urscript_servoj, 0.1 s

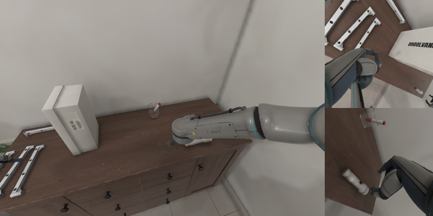R joints 134 7 42 107 47 68 -128, 581 -48 134, 29 -54 -79, 91 40 6, 28, tips 15 15 122, 15 80 123, 7 36 87, -9 32 78, -18 32 71. L joints 163 49 -82 74 78 -109 37, 246 622 176, 44 -86 -24, -27 -38 88, 0, tips 33 -78 94, 29 -110 116, 5 -28 74, -8 -26 69, -19 -29 64. Torso joints 757. Camera 134 17 625, 76 16 -63, 21 -98 0
servoj([2.3362, 0.1222, 0.7321, 1.8691, 0.8206, 1.1941, -2.2296]) # right
rq_move(178) # right
set_thumb([0.015, 0.015, 0.122]) # right
set_index([0.015, 0.080, 0.123]) # right
set_middle([0.007, 0.036, 0.087]) # right
set_ring([-0.009, 0.032, 0.078]) # right
set_little([-0.018, 0.032, 0.071]) # right
servoj([2.8492, 0.8527, -1.4318, 1.2892, 1.3636, -1.9096, 0.6433]) # left
rq_move(255) # left
set_thumb([0.033, -0.078, 0.094]) # left
set_index([0.029, -0.110, 0.116]) # left
set_middle([0.005, -0.028, 0.074]) # left
set_ring([-0.008, -0.026, 0.069]) # left
set_little([-0.019, -0.029, 0.064]) # left
set_torso([0.757])

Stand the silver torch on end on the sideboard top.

servoj([2.2715, 0.0364, 0.6669, 1.8156, 0.7797, 1.2005, -2.2497]) # right
rq_move(176) # right
set_middle([0.006, 0.036, 0.087]) # right
set_ring([-0.009, 0.031, 0.078]) # right
set_little([-0.017, 0.033, 0.071]) # right
servoj([2.8502, 0.8514, -1.4325, 1.2907, 1.3639, -1.9104, 0.6432]) # left
rq_move(254) # left
set_thumb([0.032, -0.078, 0.094]) # left
set_little([-0.018, -0.029, 0.065]) # left
